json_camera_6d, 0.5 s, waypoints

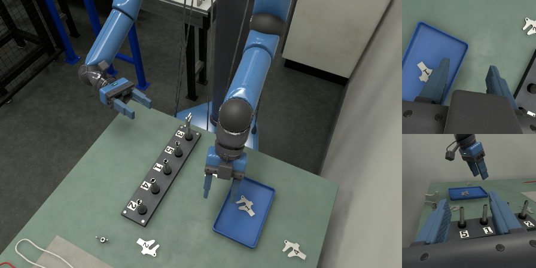R -180 -75 923, 77 52 -38, -63 49 -60, 57. L 47 154 806, -14 88 46, -98 -18 6, 57. Base. Camera 869, 0 -58 -82
{"right": {"position": [-0.180, -0.075, 0.923], "rotation": [0.125, -0.702, -0.702, -0.630, 0.490, -0.603], "gripper": 0.057}, "left": {"position": [0.047, 0.154, 0.806], "rotation": [-0.140, 0.445, -0.885, -0.981, -0.185, 0.062], "gripper": 0.057}, "base": [0.000, 0.000, 0.000]}

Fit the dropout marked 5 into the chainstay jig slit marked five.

{"right": {"position": [-0.310, -0.092, 0.891], "rotation": [0.242, -0.718, -0.653, -0.788, 0.247, -0.564], "gripper": 0.057}, "left": {"position": [0.055, 0.103, 0.899], "rotation": [-0.586, 0.545, -0.600, -0.806, -0.467, 0.363], "gripper": 0.057}, "base": [0.000, 0.000, 0.000]}
